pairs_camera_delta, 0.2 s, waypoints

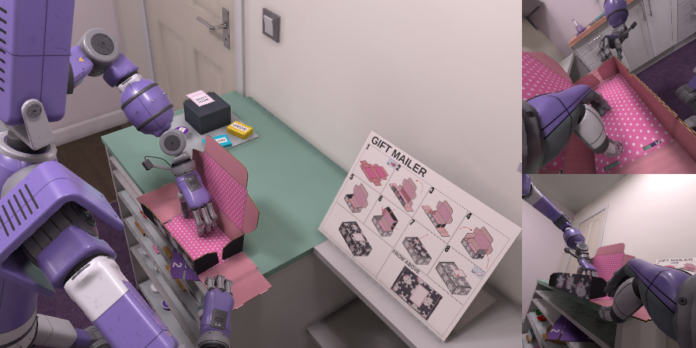R -125 275 1231, -23 -14 96, 33 -94 -6, 27, tips 15 26 124, 21 68 125, 4 68 125, -13 69 121. L -181 129 1414, -4 78 62, -62 -51 60, 64, tips 15 -10 124, 21 -91 126, 4 -87 124, -13 -92 121. Base. Camera 1817, 1 -77 -64

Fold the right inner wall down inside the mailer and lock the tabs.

R: position x=-14 y=+15 z=-8 rotation rx=+3.3 ry=+4.4 rz=-8.0 grip=+1 thumb thumb_x=+0 thumb_y=+0 thumb_z=+0 index index_x=+0 index_y=+0 index_z=+0 middle middle_x=+0 middle_y=+0 middle_z=+0 ring ring_x=+0 ring_y=-1 ring_z=+0 | L: position x=-4 y=+10 z=+10 rotation rx=-0.6 ry=-0.3 rz=+0.2 grip=+9 thumb thumb_x=-1 thumb_y=+7 thumb_z=+0 index index_x=+0 index_y=+0 index_z=+0 middle middle_x=-1 middle_y=-4 middle_z=+1 ring ring_x=+0 ring_y=+0 ring_z=+0
